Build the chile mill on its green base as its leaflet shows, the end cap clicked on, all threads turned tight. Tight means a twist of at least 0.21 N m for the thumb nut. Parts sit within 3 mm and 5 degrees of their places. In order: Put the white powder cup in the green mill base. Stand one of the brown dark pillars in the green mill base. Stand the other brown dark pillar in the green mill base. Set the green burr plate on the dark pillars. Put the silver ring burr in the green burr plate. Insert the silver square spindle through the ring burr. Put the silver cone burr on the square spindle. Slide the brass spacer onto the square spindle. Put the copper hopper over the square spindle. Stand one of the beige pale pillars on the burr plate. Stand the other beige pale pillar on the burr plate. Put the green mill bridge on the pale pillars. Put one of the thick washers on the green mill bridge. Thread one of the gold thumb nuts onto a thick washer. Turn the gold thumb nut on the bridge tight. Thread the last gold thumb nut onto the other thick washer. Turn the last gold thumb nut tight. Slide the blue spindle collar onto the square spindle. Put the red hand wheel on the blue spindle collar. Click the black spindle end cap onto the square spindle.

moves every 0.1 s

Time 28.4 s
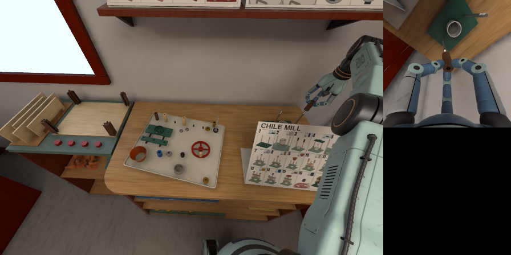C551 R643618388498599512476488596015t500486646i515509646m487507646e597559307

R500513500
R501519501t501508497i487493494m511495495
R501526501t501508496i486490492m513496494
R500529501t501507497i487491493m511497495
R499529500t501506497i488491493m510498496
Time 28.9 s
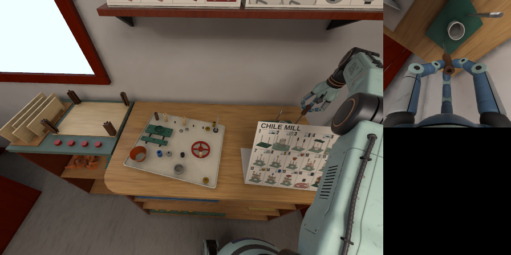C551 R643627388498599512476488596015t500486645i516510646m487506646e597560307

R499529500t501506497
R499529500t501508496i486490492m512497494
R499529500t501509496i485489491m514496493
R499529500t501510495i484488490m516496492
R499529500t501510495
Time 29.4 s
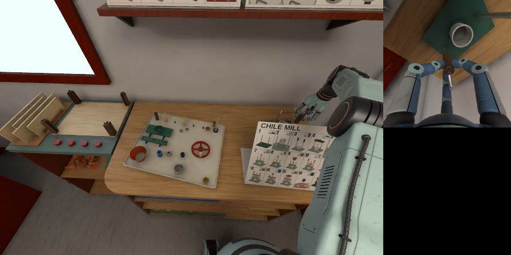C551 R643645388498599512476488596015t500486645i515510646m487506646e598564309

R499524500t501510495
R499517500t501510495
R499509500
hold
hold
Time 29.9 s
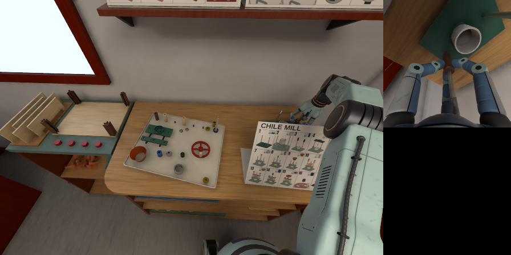C551 R643652388498599512476488596015t500487645i515510646m487507646e598567310

hold
Rt500505498i492494496m508498497
Rt500501500i499500500m501500500
Rt500498500i502501500m498501500
Rt500496500i503502500m497502500
Rt500490500i508503500m492505500
Rt500490500m491506499
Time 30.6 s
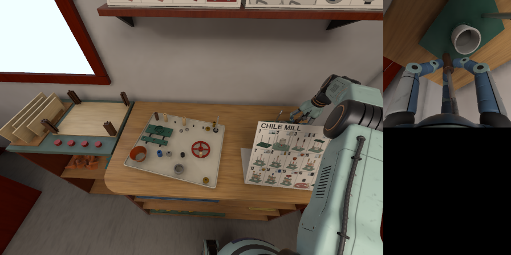C551 R642652388498599512476488596024t500481646i519512646m483509646e598567310

Ri503501500m494505500
Rt500497500m498502500
R500494500t500499501
R500485500
R500473500
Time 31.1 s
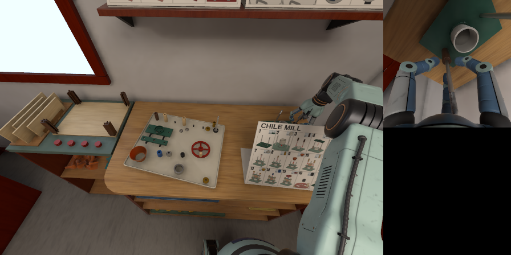C551 R642649388498599512476488596036t500474647i522513646m478513646e598565309

R500464500
R498458500
R496456500
R483461500
R463473500500499501500
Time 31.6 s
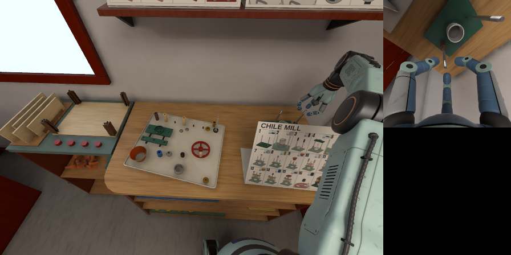C551 R639628388498599512476488596036t500474647i522513646m478513646e595556307

R447484501500498500500
R442493501499498500500
R441498502499498500500
R441500502499497500500
R440500501
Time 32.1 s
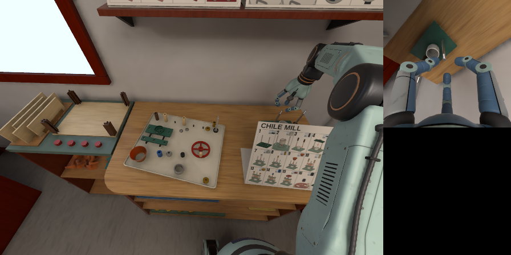C551 R612624389498599512473488595036t500474647i522513646m478513646e578540303

R441500501500498501500
R441500501500498501500
R441500502499497500500
R441501502
R441502503500498501500
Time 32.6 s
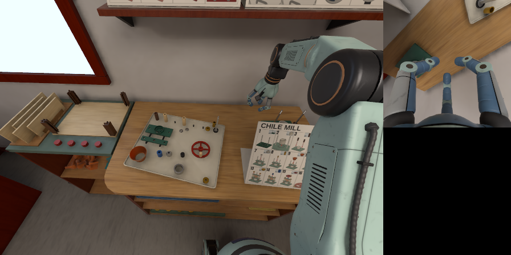C551 R576624389498599511468489594036t500474647i522513646m478513646e563533301

R441504503500498501500
R441505505500497501500
R441506506
R442508507500498500500
R442510508499498500500
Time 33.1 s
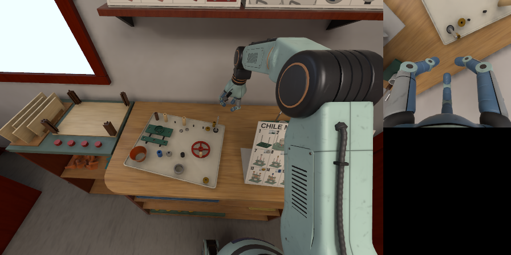C551 R543627392498599511464489593036t500474647i522513646m478513646e550535304

R442513510499498501500
R444516512500498501500
R446520514500497500500
R448523517
R450526519500498501500
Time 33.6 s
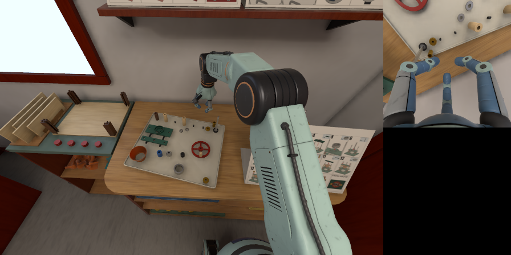C551 R513636399498600509460491591036t500474647i522513646m478513646e535549313

R453526519501498501500
R457525518501498500500
R465521515
R476516511500499501500
R486509507
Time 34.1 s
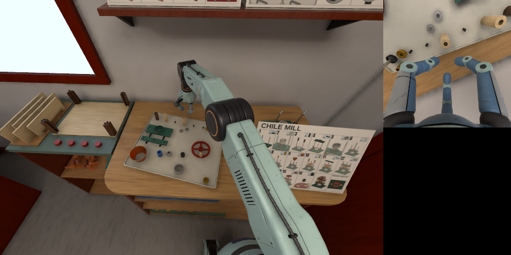C551 R492648407497600509458491590036t500474647i522513646m478513646e524575321

R495504503
hold
hold
hold
hold
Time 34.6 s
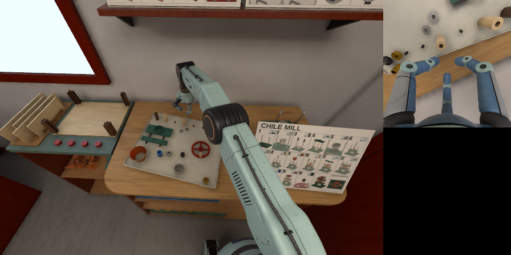C551 R491649408497600509458491590036t500474647i522513646m478513646e523578321

B500503500
B500508500
B500514500
B500520500
B501525500
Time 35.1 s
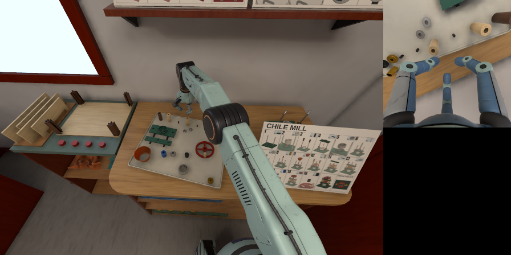C551 R491649408496600509458490590036t500474647i522513646m478513646e524578321

B501529499
B500532499
B500534500
B501535500
B501535500
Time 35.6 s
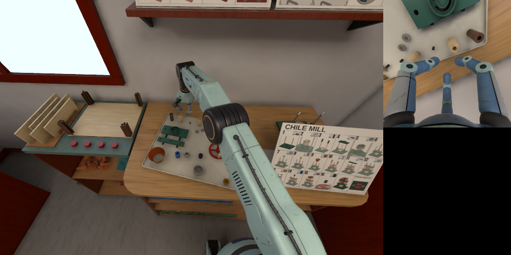C551 R491649408497600509458490590036t500474647i522513646m478513646e525578321

B500535500
B500533500
B500529499
B501525499
B501521500
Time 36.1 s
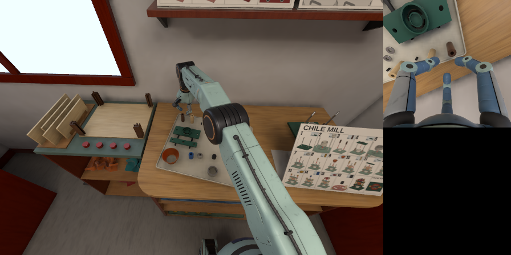C551 R491649408497600509458490590036t500474647i522513646m478513646e524578321

B500516500
B500511500
hold
hold
hold
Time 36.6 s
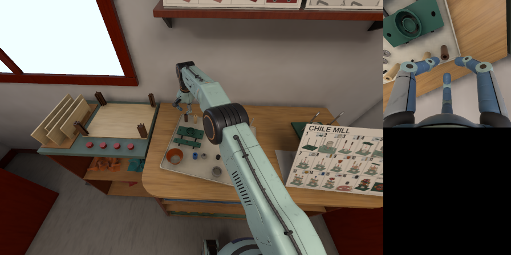C551 R491649408497600509458490590036t500474647i522513646m478513646e522578321

hold
hold
R499510499
R499521497499500499500
R499524497
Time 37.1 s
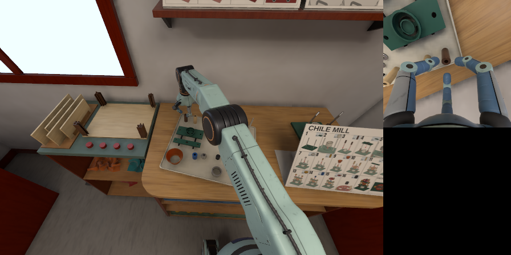C551 R491654408497600508458491590036t500474647i522513646m478513646e522579322

R498521499
R499513500
R500504500
hold
hold
Rt500505500i496498500m504498500
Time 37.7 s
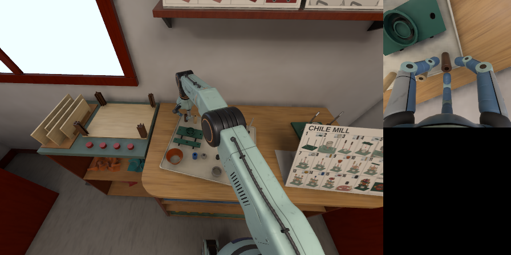C551 R490660407497600508458492590036t500474647i522513646m478513646e522582322

hold
Rt500505500
Rt500505500i496498500m504498500
Rt500505500i496498500m504498500
Rt500505500i496498500m504498500
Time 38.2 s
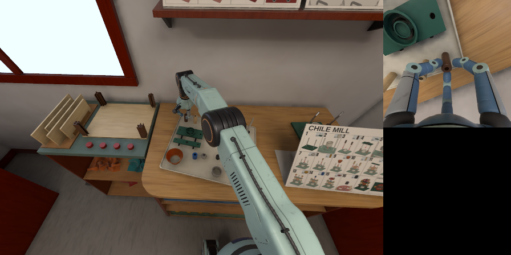C551 R490659407497600508458492590022t500482647i517510646m483510646e522582322

Rt500505500i496497500m504498500
Rt500501500i496497500m500499500
Rt500502499i500499499m501499499
Rt500507496i494497496m507495496
Rt500512495i489494494m514492493
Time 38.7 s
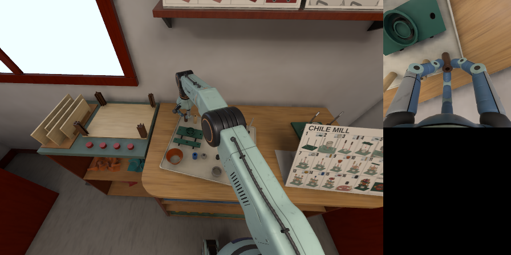C551 R490660407497600508458492590017t500484647i514508646m484509646e522582322

Rt500510496m512493494
R500498500t500509496m512493494
R500489500m512492494
R502477499
R511464497499499500500
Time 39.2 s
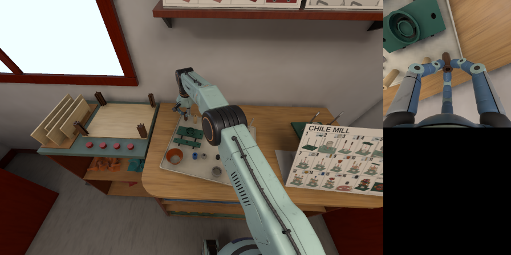C551 R491654407497600508458491590016t500486646i514508646m485509646e522579321

R522458494
R537460491500499500500i488495494m512492493
R549467488500498500500t500509495m513491493
R555474486500498500500t500510495
R556478487500498500500t500511495i486493493m515491492
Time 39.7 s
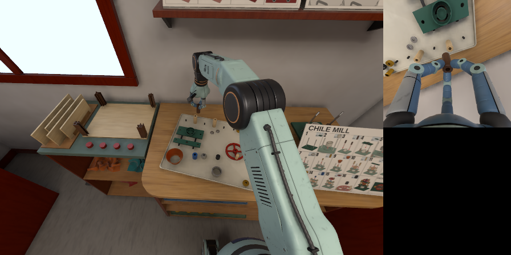C551 R509637403497600508455491589015t500486646i513508646m485509646e535553315

R558479487499498499500t500512494i485492491m517490490
R558480487499497499500
R558480487i485493492
R558481487500498500500
R558482487500498500500
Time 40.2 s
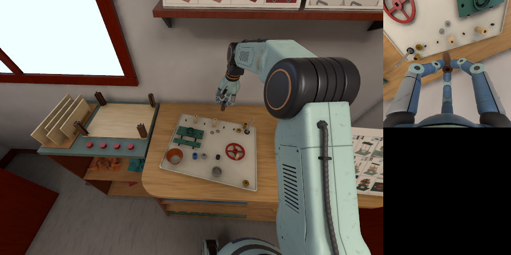C551 R544624395496600508451491587015t500486646i513508645m485509646e550537306

R558482488499498499500
R559482489499498499500
R560483490500498499500
R560485491500498500500
R560487493500497500500
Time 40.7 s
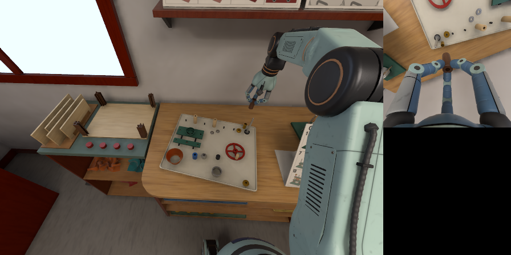C551 R573616389496600508448491585015t500486646i513508646m485509646e564532300

R561490495
R561494498500498499500
R558497501500498499500
R553499502500498499500
R540501502
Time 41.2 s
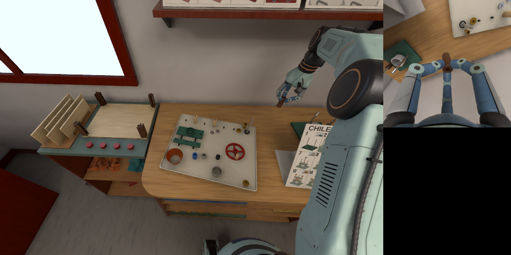C551 R608612388496600508444491582015t500486646i513508646m485509646e578539303

R526502502500499500500
R512501501i485494492m517489490
R504501500
hold
hold
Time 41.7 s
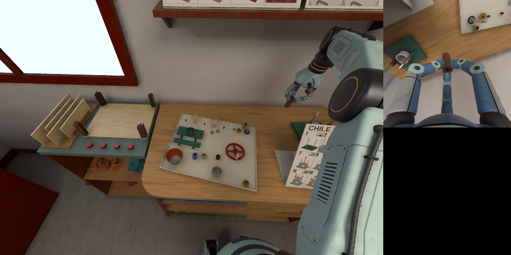C551 R615612388495600508443491582015t500486646i513508646m485509646e582543304

B500499500
B500496500
B500491500
B500485500
B500480500
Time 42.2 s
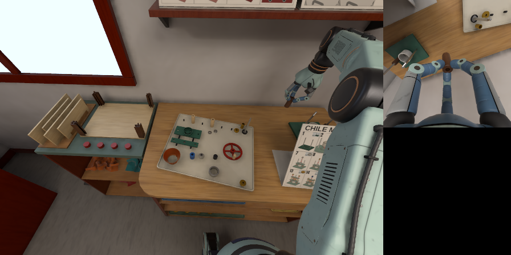C551 R615612388496600508443491582015t500486646i513508646m485509646e581543304

B500475499
B499471499
B499467500
B500465500
B500465499
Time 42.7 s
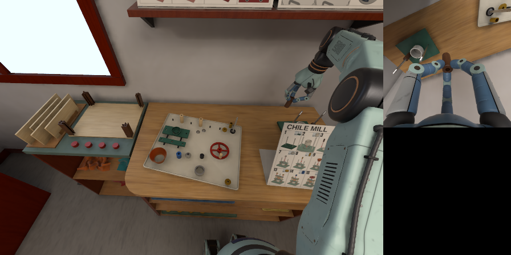C551 R615612389495600508443491582015t500486646i513508646m485509646e580543305

B500466499
B499468500
B499470500
B500474499
B500478499
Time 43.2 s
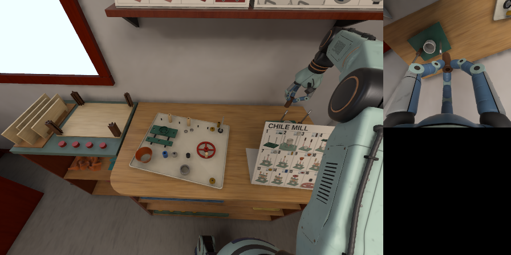C551 R615612389495600508443491582015t500486646i513508646m485509646e580543305

B500484500
B500490500
B500495500
hold
hold
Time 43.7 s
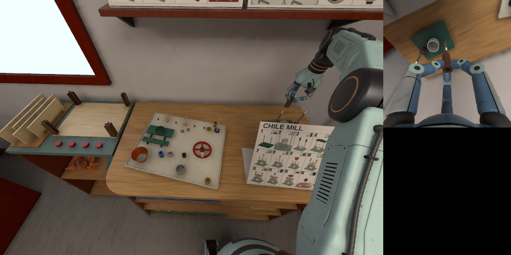C551 R615612389495600508443491582015t500486646i513508646m485509646e582543304

Rt499511495i485495493m518491490
hold
hold
R499504499
R497507497501500499500
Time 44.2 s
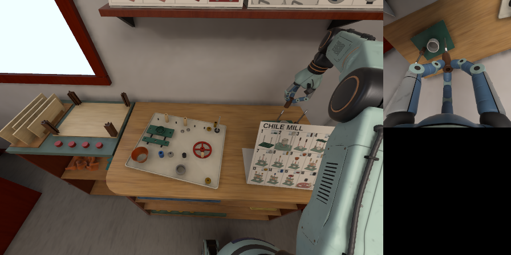C551 R615613388495600508443491582015t500486646i513509646m485509646e582543304

R498508498
R499507499
R500505500
hold
hold
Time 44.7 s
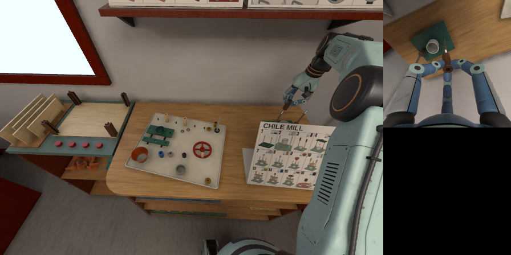C551 R614616388496600509443491582015t500486646i513509646m485509646e581542303

R500503500500500502500
R501505500
R501506500500500502500
R500506500
R500506500
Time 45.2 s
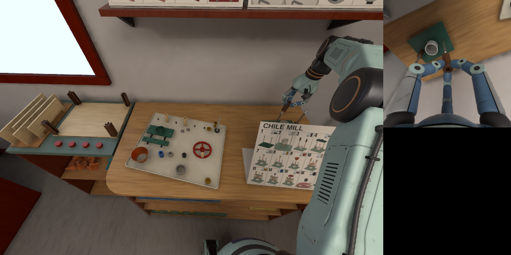C551 R614619388493599509443489582015t500486646i513509646m485509646e582543304

R500507500
R499513500
R499519500
R500524501
R500527500
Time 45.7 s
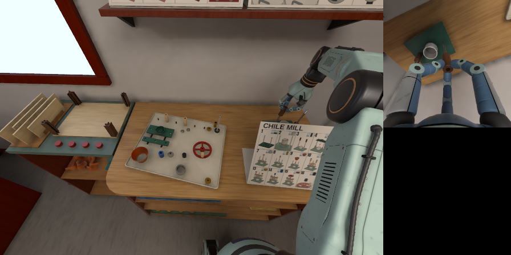C551 R614628388493599509443489582015t500486646i513509646m485509646e583545305

R500528500
R500528500
R500528500
R500529500
R500527501
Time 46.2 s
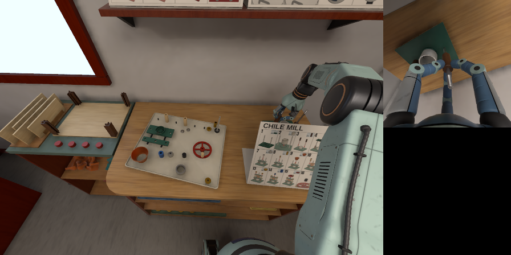C551 R614644388493599509443489582015t500486646i513509646m485509646e584550308

R500526500
R500522500
R500516500
R500509500
Rt499510495i485494492m517489490
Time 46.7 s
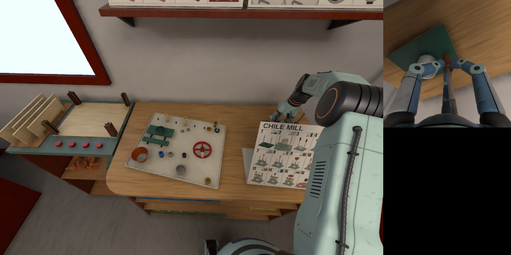C551 R614653388493599509443489582015t500486646i513509646m485509646e585554310

hold
hold
Rt499505498i492497497m509495496
Rt500501500i500500501m501500500
Rt500498500i502501500m498501500
Rt500496500i503502500m497502500
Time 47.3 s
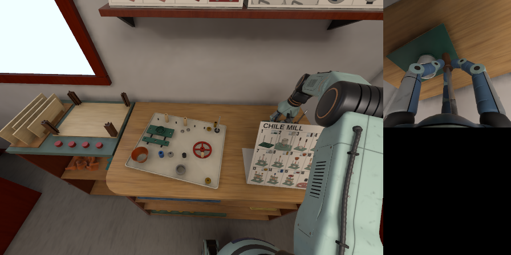C551 R614653388494599509443489582018t500485647i514509647m484510647e585554310

Rt500488499i509505499m491505499
Rt500477500i520511500m480511500
Rt500477500i519510500m482510500
Rt500485500m488506500
hold
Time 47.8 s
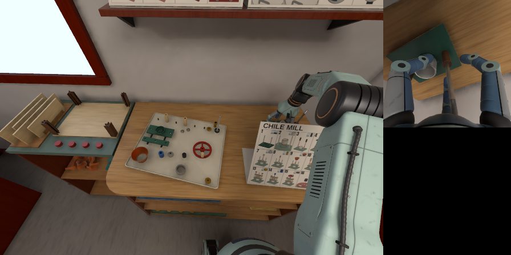C551 R614653388494599509443489582064t500460647i534520646m465521647e585554310

hold
R500494500
R500485500
R500473500
R500463499
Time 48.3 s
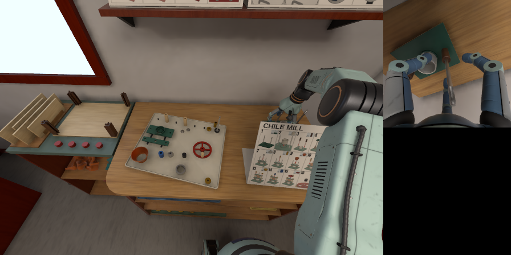C551 R614646388494599509443489582067t500458646i536521646m464521647e584551309

R496459499
R490460499
R476470498500499499500
R457484497500498499500
R443494497499498500500
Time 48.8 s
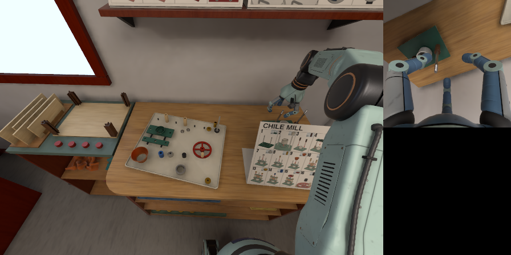C551 R603629387495599509442489581067t500458646i536521646m464521647e577540304

R439498497499498500500
R440500497499498499500
R441500496499498499500
R440501496499498500500
R440503497499498500500
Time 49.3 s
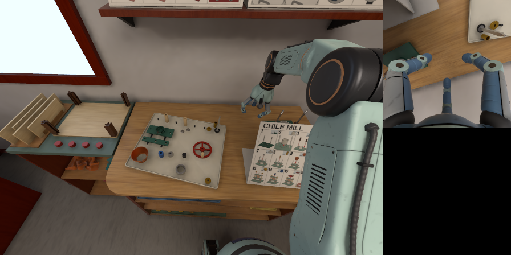C551 R571629385496600507439492579067t500458646i536521646m464521647e561532301

R440505498499498500500
R440508498499498500500
R441509499499498500500
R441511500499498500500
R441512500499498500500
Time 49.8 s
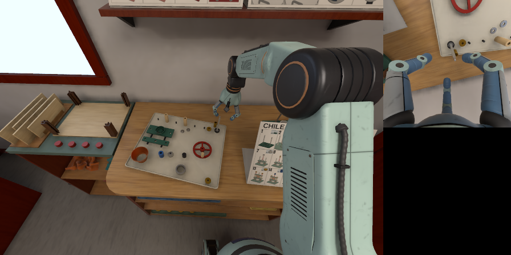C551 R541632384497600506437494577067t500458646i536521646m464521647e547533302

R442513500500498500500
R442515501500498500500
R442517501499497500500
R443518501
R443519502500498500500
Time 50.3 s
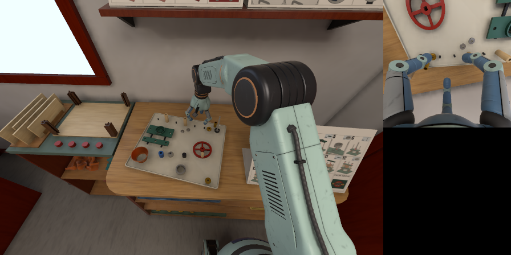C551 R506641384498600504433496574067t500458646i536521646m464521647e532542307

R443519502500498500500
R443520502499498500500
R444520503499498500500
R444520503500498500500
R446519502500498501500
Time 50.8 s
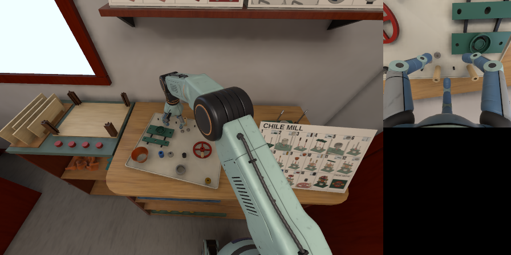C551 R475652385499600502430498572067t500458646i536521646m464521647e515560312

R450518501500498501500
R459515501500499500500
R470512502500499500500
R483508501
R494503501
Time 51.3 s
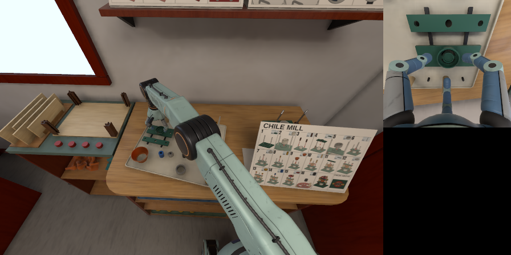C551 R456660386500600501429499570067t500458646i536521646m464521647e503583313

hold
hold
hold
R499506499
R499513498
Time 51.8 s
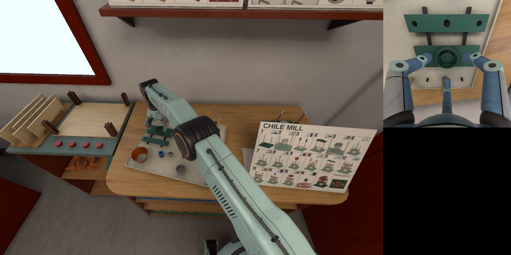C551 R455661386499600502429498570067t500458646i536521646m464521647e503584313

R499515498
R499513499
R500508499
hold
hold
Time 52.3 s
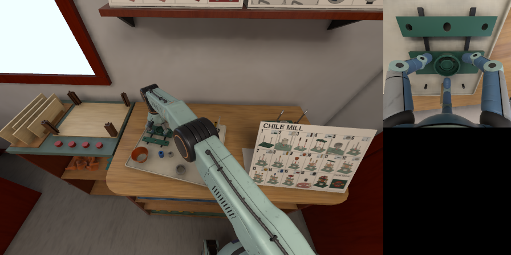C551 R455666385499600502429498570067t500458646i536521646m464521647e503585313

hold
R500501501t500505500i496498500m504498500
R500502501
Ri496498500m504498500
Rt500505500i496497500m504498500
Ri496497500m504497500
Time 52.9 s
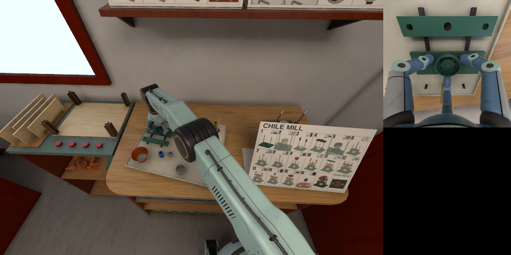C551 R455666385499600501429498570058t500462646i532519646m468519647e503586314

Rt500505500i496498500m504497500
Rt500504500i501500500m501500500
R500501500t500504500i501500500
R504493500t500504500
R511484500500499500500t500504500
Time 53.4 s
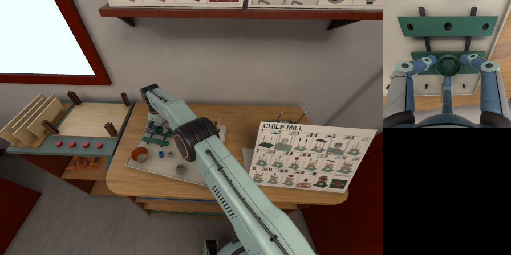C551 R456665385499600501429498570054t500468646i532518647m469518647e503584313

R525477500t500504500m500499500
R539474499500498500500t500504500
R548473499500498500500t500504500
R551473498500498500500t500504500
R552474498500498500500t500504500
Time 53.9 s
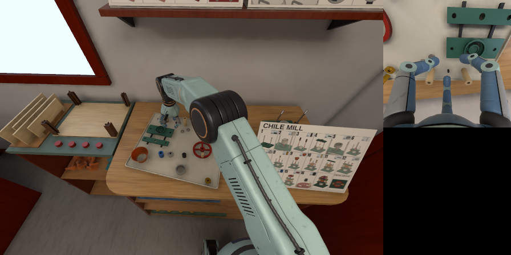C551 R476651385499600502426497568049t500474646i532518647m469517647e516558311

R552474498500498500500t500504500
R553473498499498499500t500504500
R553473499499498499500t500504500
R553475499500497499500t500504500
R553476499t500504500
